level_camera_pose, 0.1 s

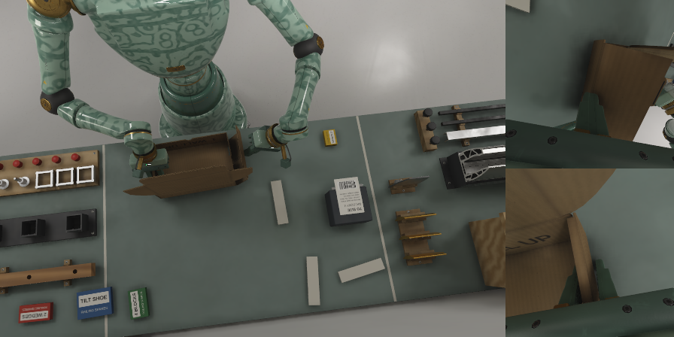R -318 1136 248, 9 88 -46, -98 0 -17, 19. L -18 1076 329, -62 77 -12, -76 -63 -13, 0. Base. Camera 1160, 0 97 25, 100 0 0
R420784312509588454402500483019 L496769332438577488424437487000 B500500500

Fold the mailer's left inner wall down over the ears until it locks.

R420785312509588453402501483019 L491768331436576488425435487000
